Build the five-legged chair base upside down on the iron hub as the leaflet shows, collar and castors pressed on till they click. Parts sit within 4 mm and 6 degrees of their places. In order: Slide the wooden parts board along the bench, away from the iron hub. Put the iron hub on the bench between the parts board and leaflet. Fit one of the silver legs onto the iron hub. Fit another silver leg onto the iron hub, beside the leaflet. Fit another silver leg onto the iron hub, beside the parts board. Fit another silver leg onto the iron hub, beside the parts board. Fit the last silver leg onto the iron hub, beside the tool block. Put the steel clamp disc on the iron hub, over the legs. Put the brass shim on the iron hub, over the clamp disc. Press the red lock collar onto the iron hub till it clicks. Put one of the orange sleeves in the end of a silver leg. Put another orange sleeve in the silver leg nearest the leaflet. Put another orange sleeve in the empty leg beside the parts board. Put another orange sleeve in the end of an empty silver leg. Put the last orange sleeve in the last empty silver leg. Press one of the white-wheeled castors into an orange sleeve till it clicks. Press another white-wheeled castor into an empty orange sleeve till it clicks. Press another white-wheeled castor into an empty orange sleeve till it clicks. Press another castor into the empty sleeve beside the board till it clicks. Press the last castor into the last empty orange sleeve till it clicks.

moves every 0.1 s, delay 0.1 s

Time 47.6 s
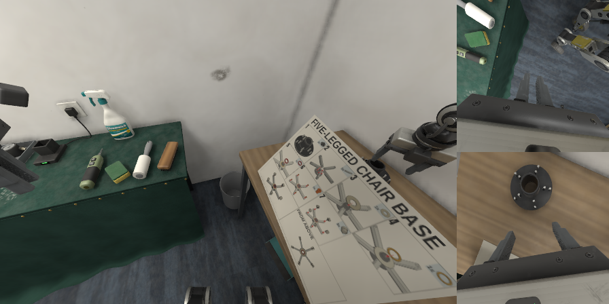C546 R626594327516597519578500437076e627531245 L408560287501600500546500411014e368529232 E500546

R501500499 L500500500 B512500506
hold
hold
hold
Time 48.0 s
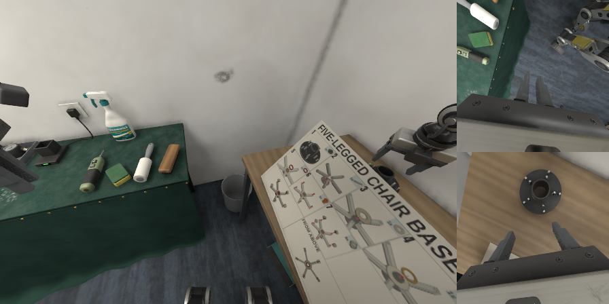C546 R626594327516597520578500437076e627531245 L408560287501600500546500411014e368529232 E500546

hold
hold
R507506504501501499500
R516512508502502498500
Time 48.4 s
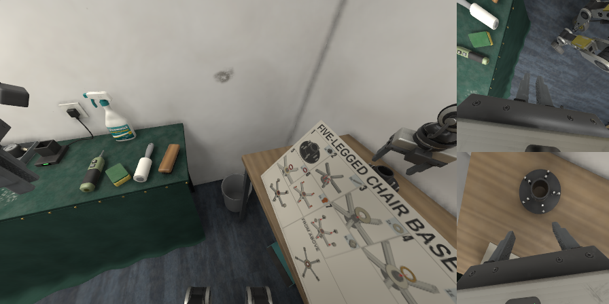C546 R628595327517596520577500437076e627531245 L408560287501600500546500411014e368529232 E500546

R526520513503504497500
R532525516504505497500
R534527516505504497500
R532525515505504496500
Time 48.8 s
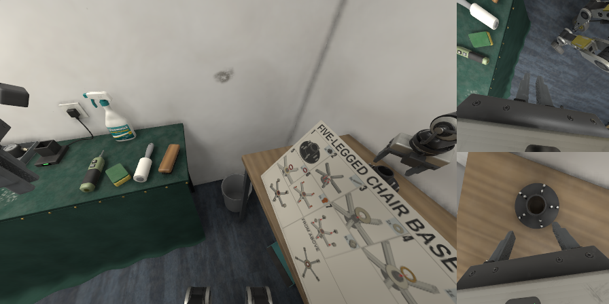C546 R640605333522595524573500432076e625534251 L408560287501600500546500411014e368529232 E500546

R524519512504503496500
R515512508502502498500
R508505504501501499500
hold
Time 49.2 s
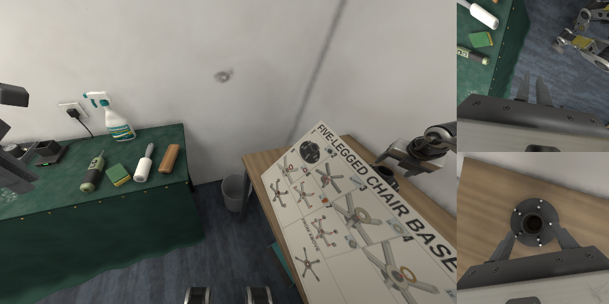C546 R648611337526593526571500430076e624536255 L408560287501600500546500411014e368529232 E500546

hold
hold
hold
R501509502
R502517505501501500500
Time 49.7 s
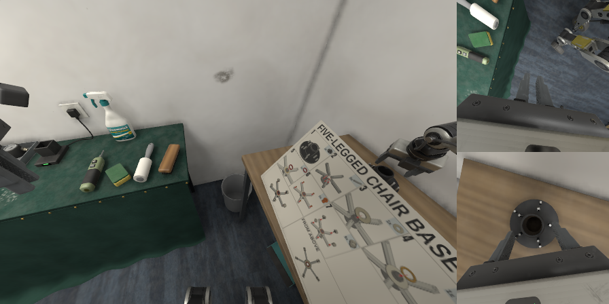C546 R648612337526593527571500430076e624536256 L408560287501600500546500411014e368529232 E500546

R502520506
R503519504
R503516503
R503512502
